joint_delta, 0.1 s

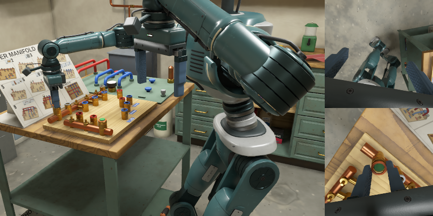R joints 85 24 -88 54 84 -88 8, 614 -210 955, 2 -4 -100, 38 -92 4, 29. L joints 128 77 -86 128 -56 116 -86, 270 309 1186, 0 1 -100, 58 -82 0, 110. Torso joints 426. Base. Camera 340 953 1399, -11 -92 -39, -99 12 0

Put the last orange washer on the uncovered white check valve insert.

R494499500497498505499497 B500500500
